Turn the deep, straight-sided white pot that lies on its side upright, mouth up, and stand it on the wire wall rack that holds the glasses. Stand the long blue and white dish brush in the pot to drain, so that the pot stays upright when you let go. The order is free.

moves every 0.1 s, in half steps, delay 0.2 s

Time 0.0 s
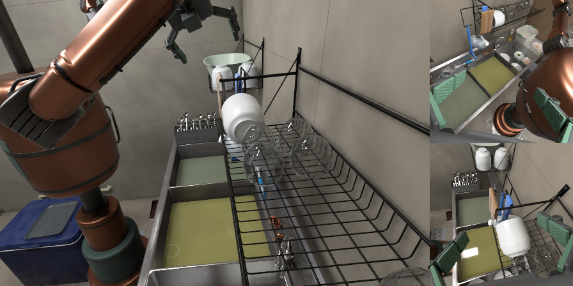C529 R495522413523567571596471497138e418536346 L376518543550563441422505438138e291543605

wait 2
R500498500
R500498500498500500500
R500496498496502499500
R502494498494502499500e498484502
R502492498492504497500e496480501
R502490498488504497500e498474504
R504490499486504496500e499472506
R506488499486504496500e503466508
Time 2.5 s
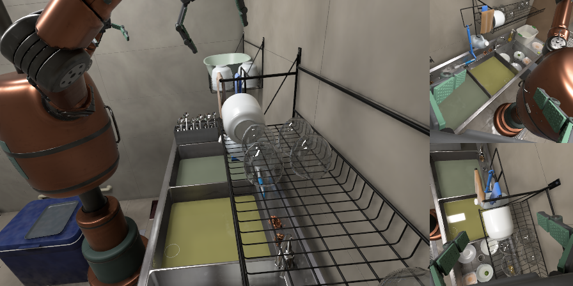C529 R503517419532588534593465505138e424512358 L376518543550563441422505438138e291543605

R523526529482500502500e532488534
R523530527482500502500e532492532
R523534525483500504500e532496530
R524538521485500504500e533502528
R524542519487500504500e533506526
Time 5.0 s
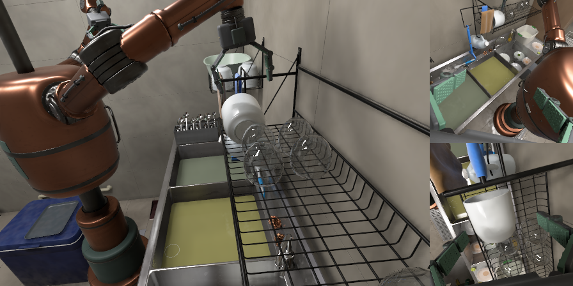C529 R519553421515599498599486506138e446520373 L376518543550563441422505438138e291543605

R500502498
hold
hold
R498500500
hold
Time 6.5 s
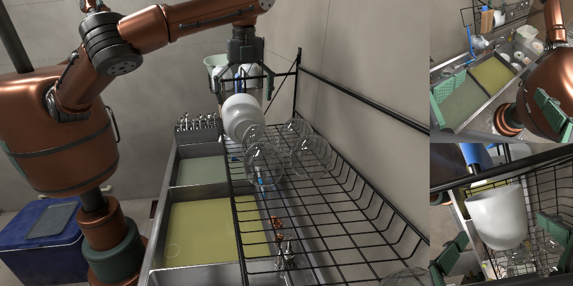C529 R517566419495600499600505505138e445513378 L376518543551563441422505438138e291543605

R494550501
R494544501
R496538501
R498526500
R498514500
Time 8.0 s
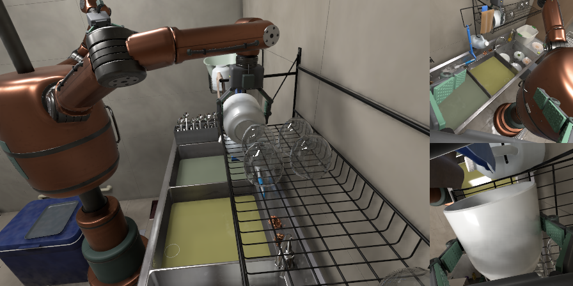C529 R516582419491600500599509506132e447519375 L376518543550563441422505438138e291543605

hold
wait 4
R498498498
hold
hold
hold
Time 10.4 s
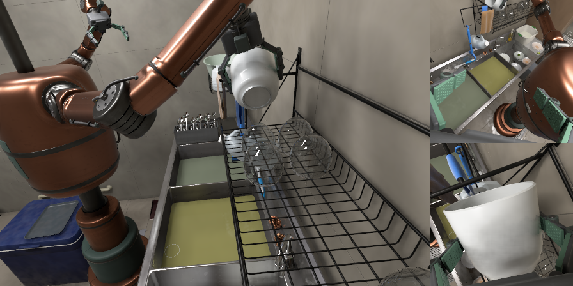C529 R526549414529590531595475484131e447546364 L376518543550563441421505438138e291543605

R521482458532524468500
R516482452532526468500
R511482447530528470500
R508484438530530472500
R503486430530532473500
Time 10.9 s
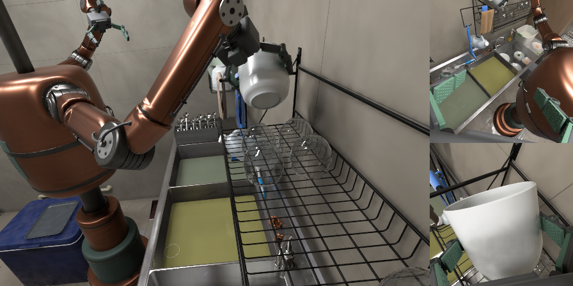C529 R532546407555571544583459462131e443565359 L376518543550563441421505438138e291543605

R494486417529534477500
R487488408529536479500
R481488399528538483500
R477492392528540485500e460568499
R476492390526542485500
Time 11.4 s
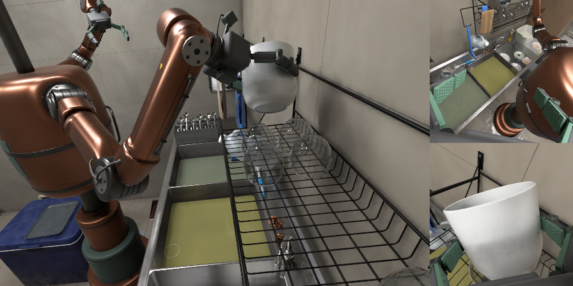C529 R532544392576550541563456436131e435584357 L376518543550563441421505438138e291543605

R478494388526542485500
R480496389526542485500
R482496387528540485500
R484496387528540483500e476552515
R486496387526540483500e481550520
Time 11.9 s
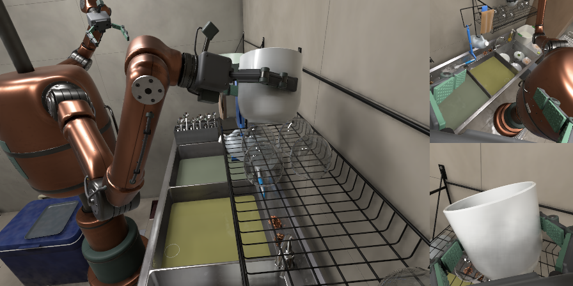C529 R528543370591534525537465414131e427597357 L376518543550563441421505438138e291543605

R488500388527542481500
R488504390527542481500
R488518390527540481500
R488538390527540481500
R490570400524536485500e479572554
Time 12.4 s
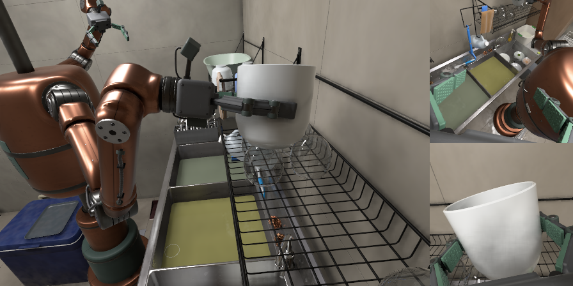C529 R526543347598520503507481402131e423607361 L376518543550563441422505438138e291543605

R491598414522530487500e474582565
R494616439515522490500e469582569
R495618461509514493500e464574564
R496598481504508497500
R497572494
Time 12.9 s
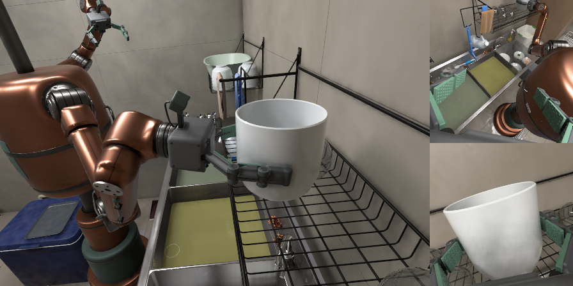C529 R524558327598510483483498402131e418621371 L376518543550563441422505438138e291543605

R498542500
hold
hold
hold
hold
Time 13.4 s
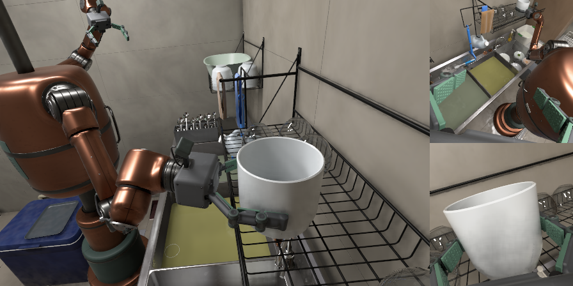C529 R524573325597509479479500402131e413629378 L376518543550563441422505438138e291543605

hold
hold
R498494502
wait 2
R498508502
R496520501
R496530501
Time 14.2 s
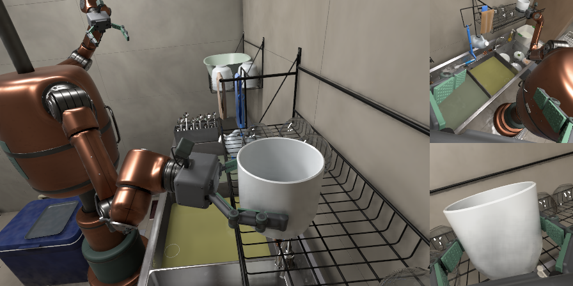C529 R524573325597509479479500402131e413629378 L376518543550563441422505438138e291543605

R496528501
R498520502
hold
hold
hold
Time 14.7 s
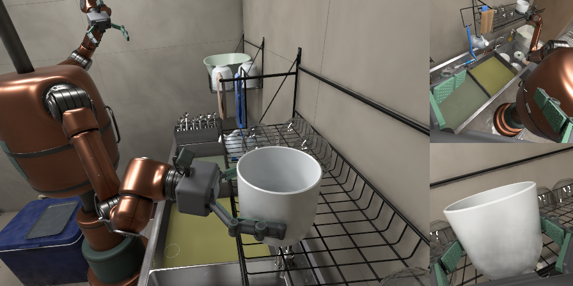C529 R523578325597509479479500402131e411632380 L376518543550563441422505438138e291543605

R498498502500500500510
hold
hold
hold
R498502500
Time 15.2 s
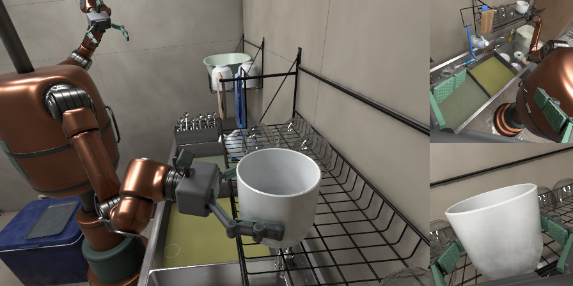C529 R523578325597508479479500402138e411632380 L376518543550563441422505438138e291543605

R484500502
R463494507
R434488514e467518508
R409484519
R386478524
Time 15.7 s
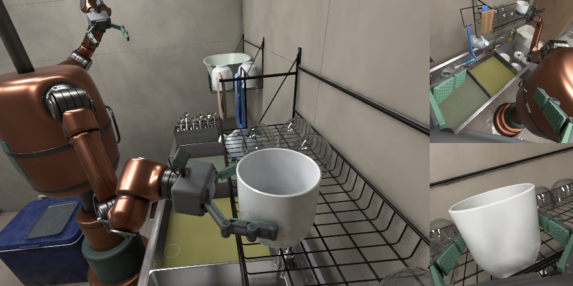C529 R520577326597509479479500402138e409632380 L376518543550563441421505438138e291543605

R372478526502502500460
R367482530509506493460e432534528
R375492531518510488460e444542557
R396504529527514481460
R420514526533518476460
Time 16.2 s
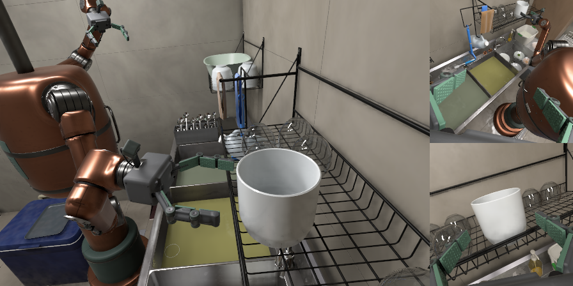C529 R497574330597507477477503403130e397637382 L376518543550563441421505438138e291543605

R441522521537522474460
R451524518538522473460
R458526517538524473460
R462526515538522473460
R466526516538524473460
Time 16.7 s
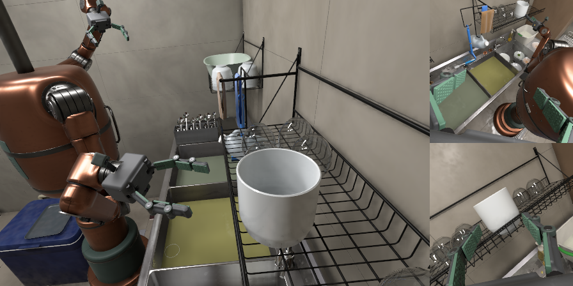C529 R482577335594498465467529410086e393646402 L376518543550563441421505438138e291543605

R468526514538522473468
R472528517538524473500
R474530517539524475500
R477532523539524475500e535476639
R481536526539522475500e535468641
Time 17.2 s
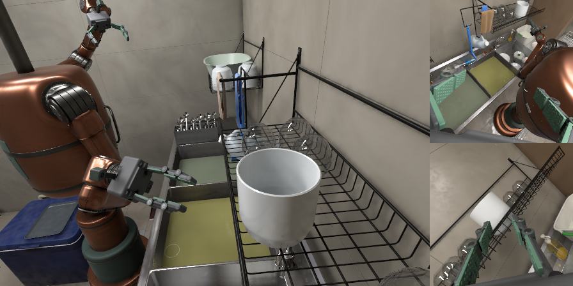C529 R475582339586492449463558428041e395648428 L376518543550563441422505438138e291543605

R486540532539522475500e530458645
R489544537539522475500
R494546544539524477500
R498550548539524477500
R503554555541522477500
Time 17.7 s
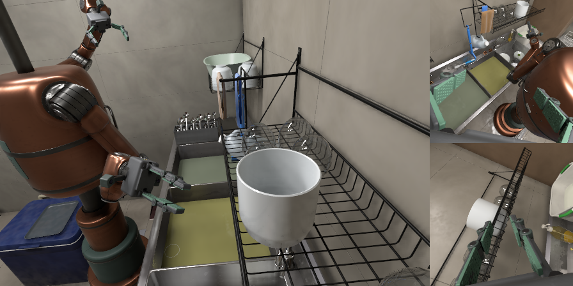C529 R471590345575494435466581453040e402642456 L376518543550563441422505438138e291543605

R506560561541522477500
R514564568543522479500
R519568573543522479500e517378633
R524572582543520479500e524364626
R529576586543520481500e515370609
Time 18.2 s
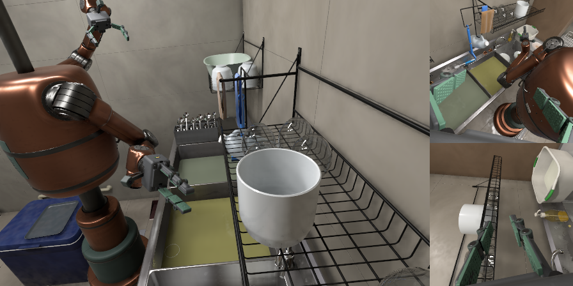C529 R472601356564503423475595483040e404626484 L376518543550563441422505438138e291543605

R533578589542518483500
R536574585538518485500
R531562572532514488500
R523546555523510491500
R514528532515506496500
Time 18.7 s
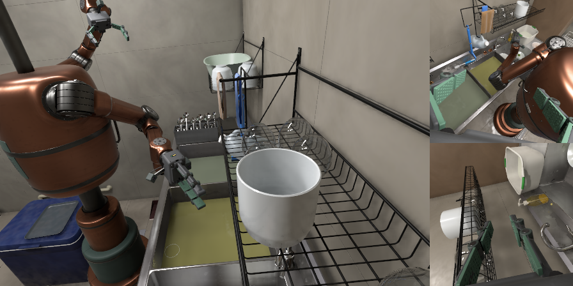C529 R479616373555517418488599512040e405603505 L376518543550563441422505438138e291543605

hold
hold
hold
hold
hold
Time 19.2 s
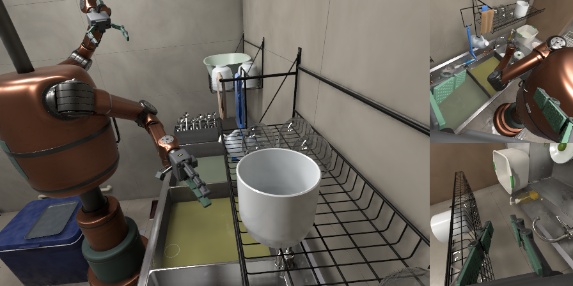C529 R481621379553522418492597521040e403598509 L376518543550563441422505438138e291543605

hold
hold
R500502498
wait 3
R500500498
R500508498e506504501 L500508500e502510500
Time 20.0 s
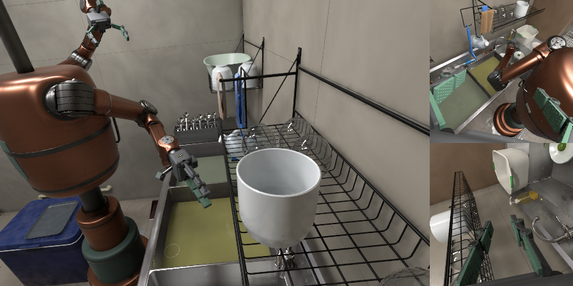C529 R481621379553522418492597521040e403598508 L376518543550563441422505438138e291543605

R500522498e512512503 L500522500e504526501
R500542500e516526504 L500540500e504544501
R500558500e514540504 L500558500e504560501
R500568500e508552501 L500568500e502568502
R502564500e508552501 L500564500e502566502
R500560500e508550501 L500560498e502562502
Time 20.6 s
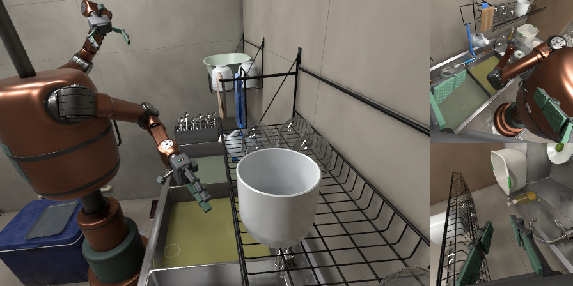C529 R481627379553522418491597521040e405602509 L376523543551563441422505438138e292548605

R500558500e510546503 L500558498e504560502
R500554500e513540506 L500554498e504556501
R500554500e515538506 L500554500e504556501
R500552500e519536506 L500552500e504554502
R500548500e529524510 L498546500e508552501
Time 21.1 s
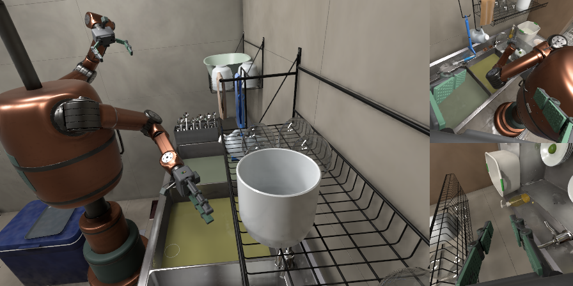C529 R481639379553522418492597521040e407612509 L376536543551563441422505438138e292561606

R500534498e533508510 L498534500e508540501
Re527496507
L500506498
hold
R498502500
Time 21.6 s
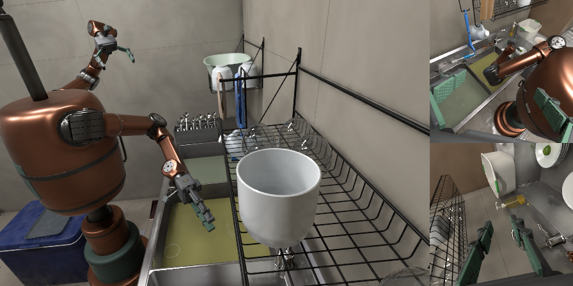C529 R482648379553522418492597521040e412616511 L376544544551563441422505438138e293571606

hold
hold
R503508510506502501500
R503514523514504502500
R504526545524508503500
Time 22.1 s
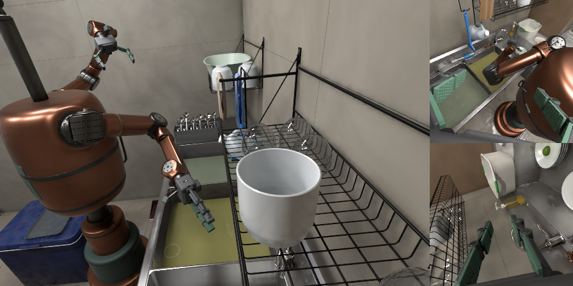C529 R481648379553522418492597521040e412616511 L376544543550563441422505438138e293571606

R504536563532512504500
R506546579538514505500
R509548588544518504500
R510550594546518504500e491430523
R512550600548520502500e487438521
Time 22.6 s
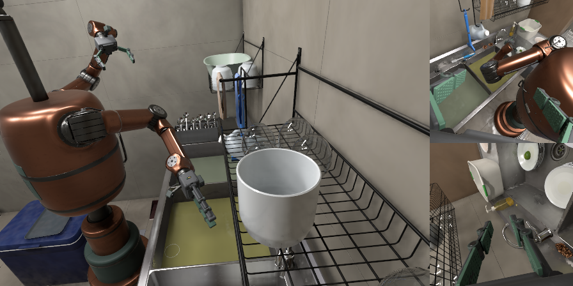C529 R482653388548536420492593536040e412605515 L376544543550563441422505438138e293571606

R511550606546520502500e486446516
R510548610546520500500e490444513
R512546614546520500500
R512544616547522498500e487464510
R513542621545524496500e479482509
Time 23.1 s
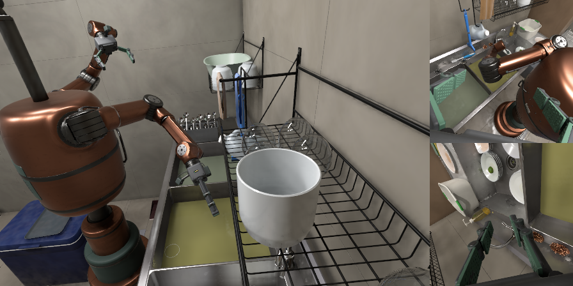C529 R484663408537560429498577564040e409594519 L376544543550563441422505438138e293571606

R513542625543524493500e479486507 L500500500
R514538631543526491500
R513536635541526491500
R515532637540528489500
R515530639538530489500e479482507
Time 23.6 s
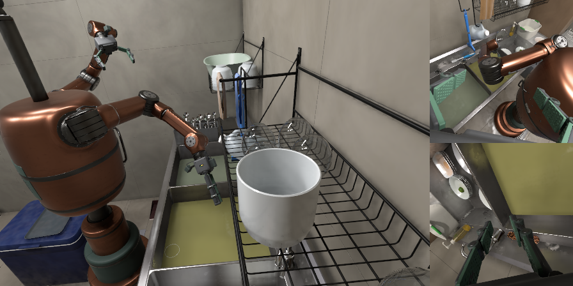C529 R487672432530578445513554583040e405589521 L376544543550563441421505438138e293571606

R514526641536530486500
R514524643534532484500
R517522637532534484500
R519520633533534482500e475500505
R521518624531536482500
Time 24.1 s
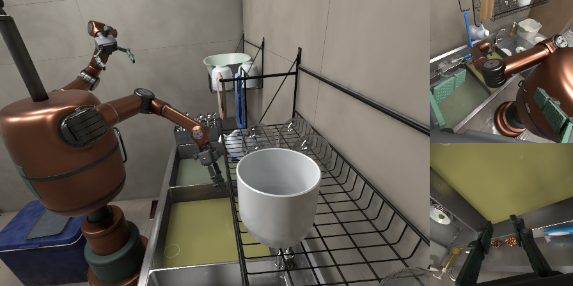C529 R490678460528588461535529589040e400587522 L376544543550563441422505438138e293571606

R523514618531536482500
R527512606529536481500
R530510597529536481500
R532510585527538481500e502512498
R535508573524540483500e508512497
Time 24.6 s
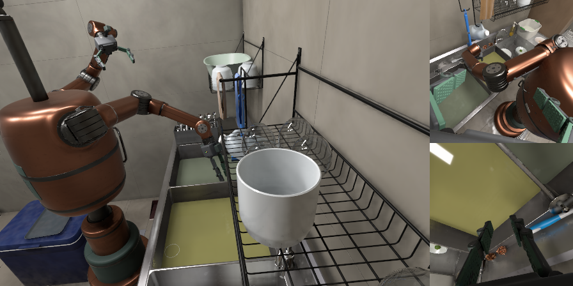C529 R495681486531591472559505581040e396589523 L376544543550563441422505438138e293571606

R537504561522540483500e513514496
R540502547520542482500e515518494
R542500536520542482500
R545498524518542482500
R547496510516542482500
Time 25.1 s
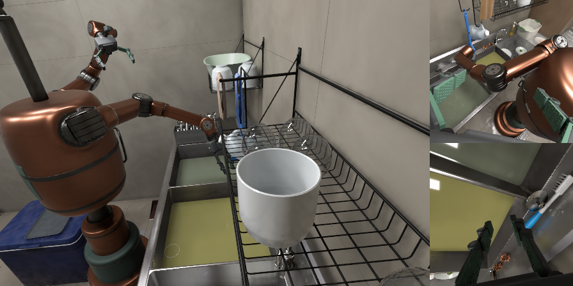C529 R502683500535591477578485561040e398592522 L376544543550563441422505438138e293571606

R550494502516544482500
R553496497514544482500
R559496493514544482500
R566500490514544484500e553522480
R574504489514544484500e564524474
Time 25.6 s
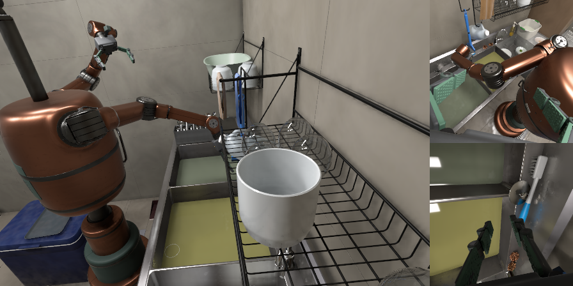C529 R511682503539589476590469532040e403596520 L376544543551563441422505438138e293571606

R584514488514540486500e577526465
R588522487512534487500
R580524488509522489500
R562522490505512493500
R537514495
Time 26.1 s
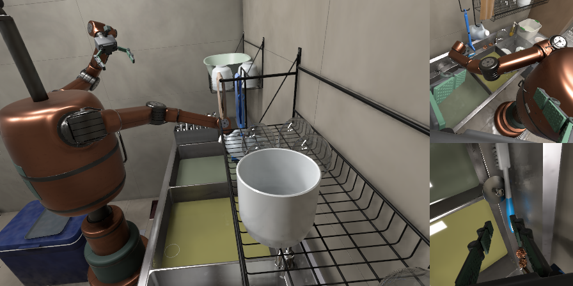C529 R527684501540587472591459501040e417602514 L375544543551563441422505438138e293571606

hold
hold
hold
R500500500
hold
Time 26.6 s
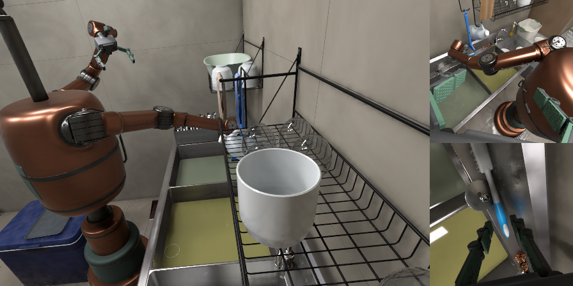C529 R535687500541586471590456496040e424606509 L376544543551563441422505438138e293571606

hold
R507514495
R515532490
R527556481
R533570476
R533568476
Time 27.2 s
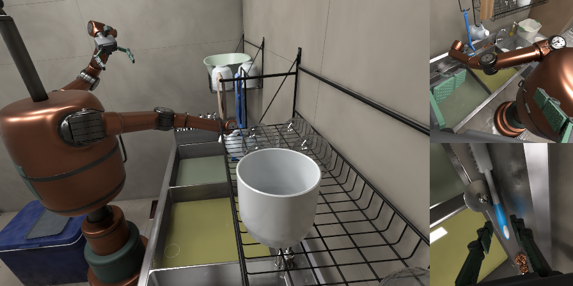C529 R536690499541586471590456496040e425607508 L375544543551563441422505438138e293571606

R529560479502500500500
R522546485
R518536486
R511524491
hold
